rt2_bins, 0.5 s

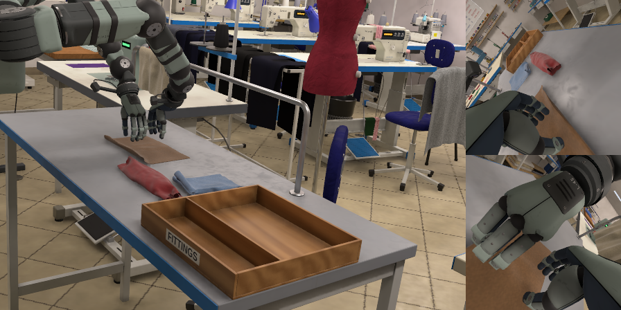R 548 8 866, 0 0 -100, 1 100 0, 39, tips 12 14 104, 18 65 105, 4 65 105, -11 65 102. L 461 11 866, -1 0 -100, -1 100 0, 39, tips 12 -13 104, 18 -65 105, 3 -66 105, -11 -65 102. Base. Camera -321 -1483 1354, 59 75 -30, 80 -59 9

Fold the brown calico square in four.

0 129 129 126 128 128 131 131 128 128 128 128 128 128 128 128 128 128 128 128 128 127 127 128 128 126 130 128 128 128 128 128 128 128 128 128 128 128 128 128 128 128
